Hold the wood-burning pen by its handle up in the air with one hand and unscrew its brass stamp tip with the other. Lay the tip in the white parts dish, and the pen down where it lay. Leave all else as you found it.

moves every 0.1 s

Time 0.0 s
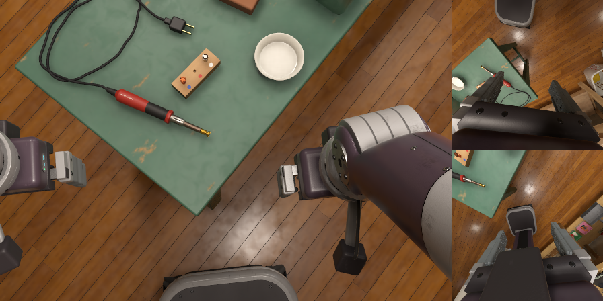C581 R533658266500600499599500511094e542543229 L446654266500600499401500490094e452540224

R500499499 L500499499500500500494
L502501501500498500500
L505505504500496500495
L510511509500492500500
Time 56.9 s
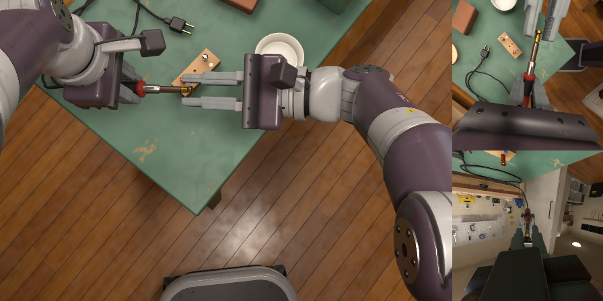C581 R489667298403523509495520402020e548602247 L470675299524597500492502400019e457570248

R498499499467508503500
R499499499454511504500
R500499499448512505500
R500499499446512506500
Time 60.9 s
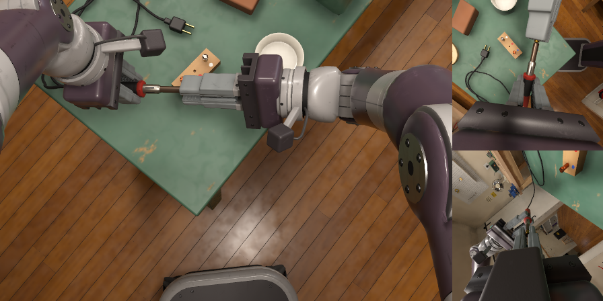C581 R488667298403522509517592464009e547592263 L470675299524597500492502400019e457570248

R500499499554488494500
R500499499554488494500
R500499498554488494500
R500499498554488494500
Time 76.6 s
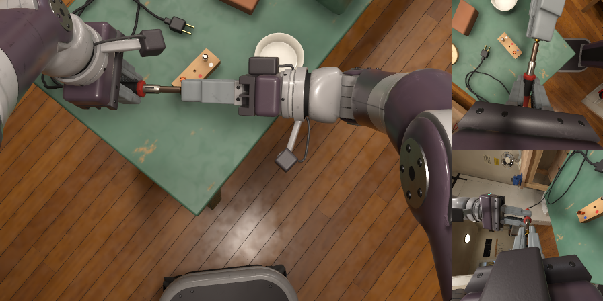C581 R489667298403522510524586545009e547593262 L470674299524597500492502400019e457570248

R500499499554487494500
R500499499554488495500
R500499498554488495500
R500498498554488494500
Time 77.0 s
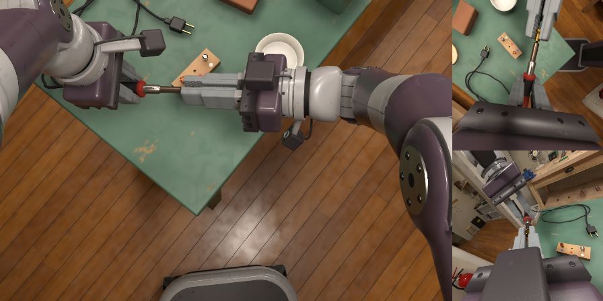C581 R489667298403522509514524596009e547594260 L470674299525597500492502400019e457570248

R500498499554488494500
R500499499554488495500
R500499499554487495500e500506493 Le501502502
R500499498555488494500
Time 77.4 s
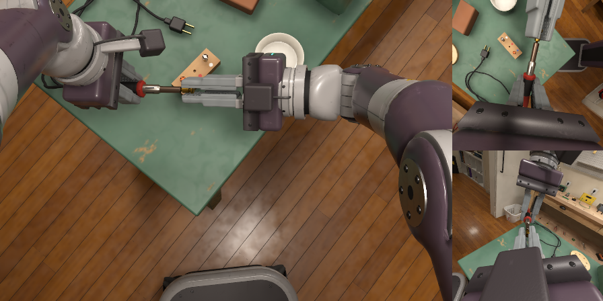C581 R489667298403522508495446584009e548595258 L470674299525597500492502400019e456570248

R500499498555488495500
R500499498554487495500
R500499499554487494500
R500499499554488495500
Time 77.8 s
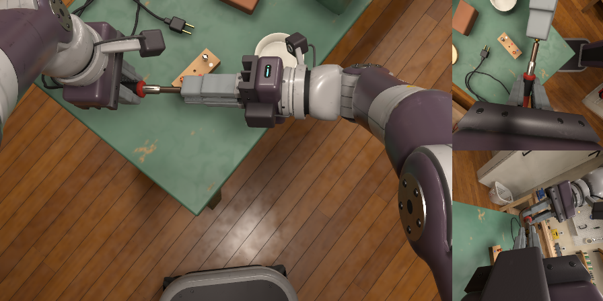C581 R489667298403523508479404517009e548596256 L470674299524597500492502400019e456570249

R500499498554488495500
R500499498554488495500
R500499498554488495500
R500499499554487495500
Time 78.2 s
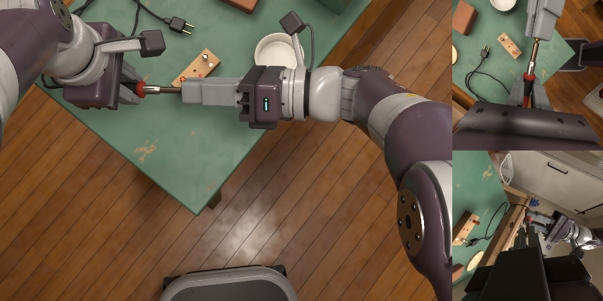C581 R489667298403523509476425438009e548598253 L470674299524597500492502400019e457570249

R500499499554487494500
R500499498554488495500
R500499498554488495500
R500498498552488495500
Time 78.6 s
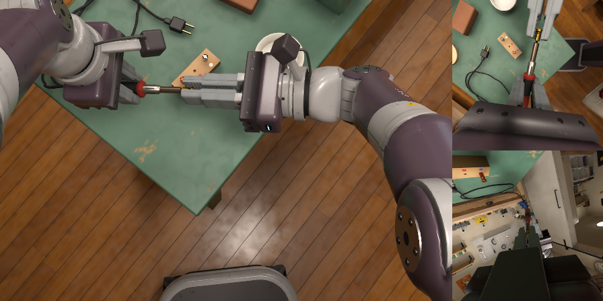C581 R489667298403523510489495401009e548600250 L470674299524597500492502400019e457570249

R501498499540491496500
R503498499525494497500
R503498498512497499500
hold
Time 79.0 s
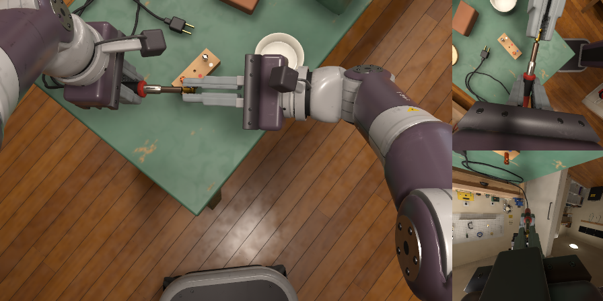C581 R489667298403523510497528404009e548601248 L470674299525597500492502400019e457570249

hold
R502499499500500500511
hold
hold
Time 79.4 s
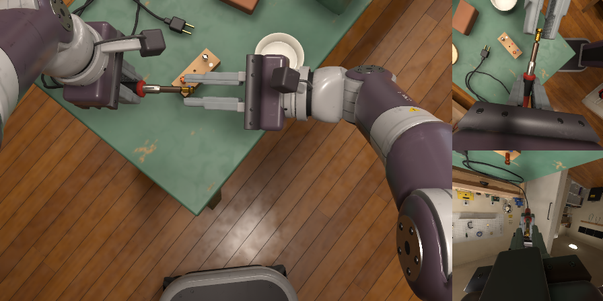C581 R490667298403523510497528404020e549601248 L470674299524597500492502400019e457570249

R500499499499500500500
R500499499498500500500
R499499498492502501500
R497499499483504502500
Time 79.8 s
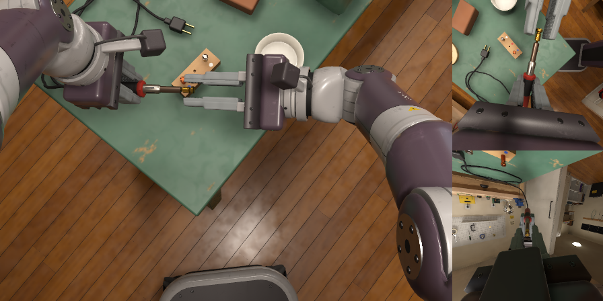C581 R489667298403523510495520402020e549601248 L470675299524597500492502400019e457570249

R497499499467507503500
R499500499453510504500
R500499499447512505500
R500499499446513505500
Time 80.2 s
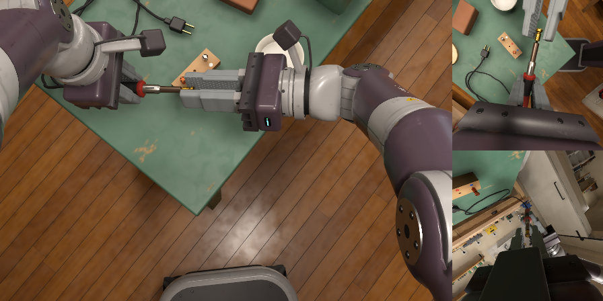C581 R489667298403523509481452414020e548599251 L470675299524597500492502400019e457570249

R500499499446513505500
R500499498447513505500
R500499498446512505500
R500499499446512505500
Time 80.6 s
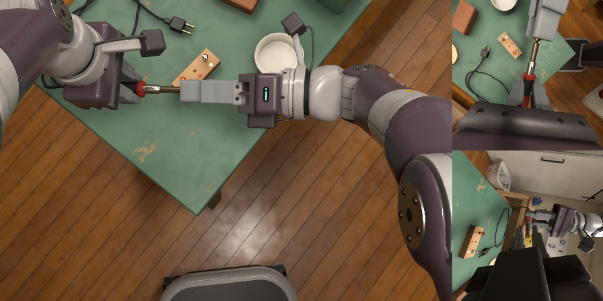C581 R489667298403523508476405480020e548597254 L470674299524597500492502400019e457570249

R500499499446513505500
R500499499446513505500
R500499499446512506500
R500499499446512506500
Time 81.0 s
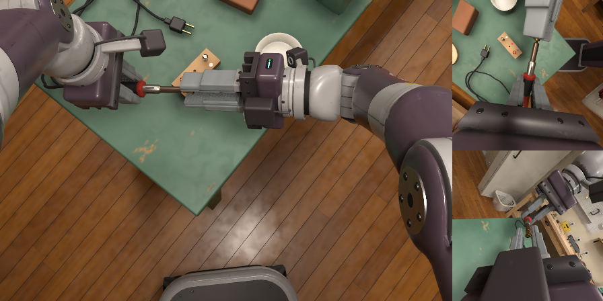C581 R489667298403522509487420559020e548595257 L470674299524597500492502400019e457570249

R500499498446512505500
R500498499446512505500
R500499499446512505500
R500499499447512505500
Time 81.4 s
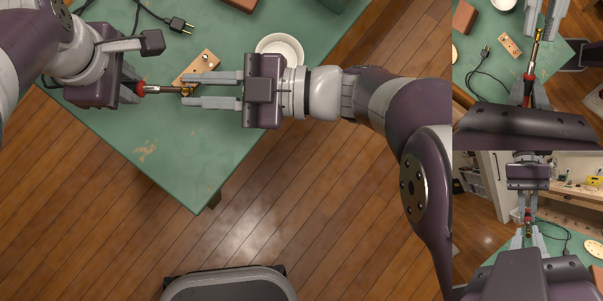C581 R489667298403522509506488599020e547594259 L470674299524597500492502400019e457570249

R500499499447512505500
R500499499446513505500
R500499499446513506500
R500499498446512506500
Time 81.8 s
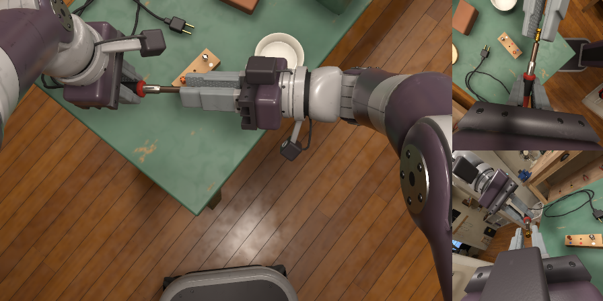C581 R489667298403522510522564574020e547593261 L470674299524597500492502400019e457570249

R500499498446512506500
R500499499446512505500
R500499499446512505500
R500499499446512506500
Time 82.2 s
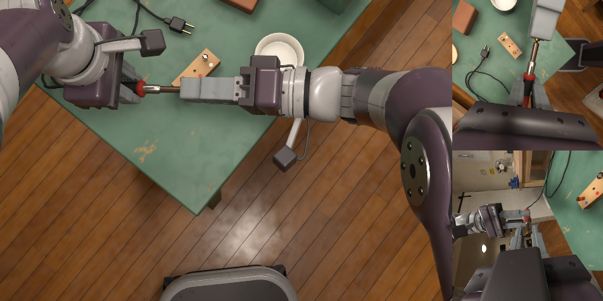C581 R489667298403523509523597500020e547592262 L470675299524597500492502400019e457570249

R500499499446512506500
R500499499446512505500
R500499499447513505500
R500499498450512505500
